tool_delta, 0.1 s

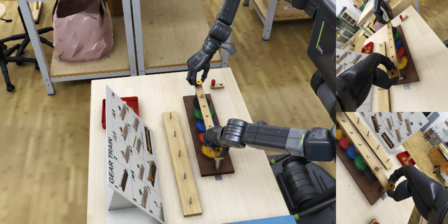R 111 975 1175, 1 100 0, -84 1 -54, 21, tips 13 29 124, 23 63 125, 7 65 125, -10 43 56, -22 42 51. L 158 976 809, 1 100 -1, 38 -1 -93, 21, tips 16 -29 124, 24 -64 124, 7 -66 125, -10 -43 56, -22 -42 51. Base. Camera 1084, -1 70 72, 100 2 0

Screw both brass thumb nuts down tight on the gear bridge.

R498502501500499553485t506521493i499493498m500491497r500500500l501499501 L498501501501499552485t498483495i499506498m500510496r500500500l500500500 B500500500
